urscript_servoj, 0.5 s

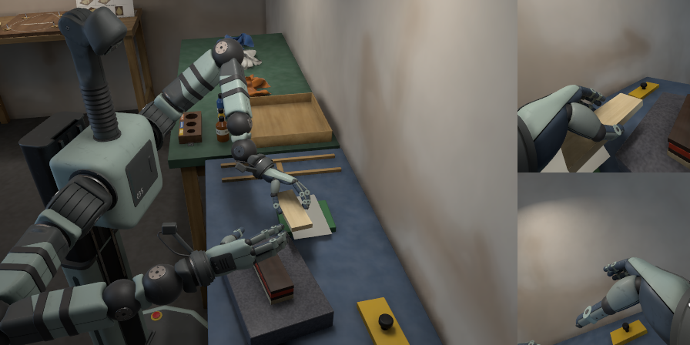R joints 142 92 41 123 -5 -3 -24, 504 -241 314, 36 92 -13, 87 -28 42, 81, tips 13 -10 103, 18 89 104, 3 90 105, -11 90 102. L joints 135 27 41 128 19 40 13, 515 34 150, 30 -59 -75, -96 -17 -24, 56, tips 16 -13 105, 18 -82 105, 3 -82 105, -11 -72 103. Torso joints 738. Base. Camera 663 -839 874, -21 80 -57, 97 23 -3
servoj([2.4809, 1.5999, 0.7077, 2.1447, -0.0960, -0.0546, -0.4163]) # right
rq_move(0) # right
set_thumb([0.013, -0.010, 0.103]) # right
set_index([0.018, 0.089, 0.104]) # right
set_middle([0.003, 0.090, 0.105]) # right
set_ring([-0.011, 0.090, 0.102]) # right
servoj([2.3557, 0.4736, 0.7156, 2.2359, 0.3337, 0.6974, 0.2192]) # left
rq_move(78) # left
set_thumb([0.016, -0.013, 0.105]) # left
set_index([0.018, -0.082, 0.105]) # left
set_middle([0.003, -0.082, 0.105]) # left
set_ring([-0.011, -0.072, 0.103]) # left
set_torso([0.738])
set_base([0.000, 0.000, 0.0000])

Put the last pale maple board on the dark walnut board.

servoj([2.4819, 1.5985, 0.7087, 2.1466, -0.0946, -0.0523, -0.4153]) # right
servoj([2.2889, -0.0178, 0.9627, 2.0559, 0.7938, 0.7202, 0.8265]) # left
rq_move(124) # left
set_thumb([0.016, -0.018, 0.104]) # left
set_ring([-0.010, -0.066, 0.102]) # left
set_base([0.000, 0.000, 0.0003])
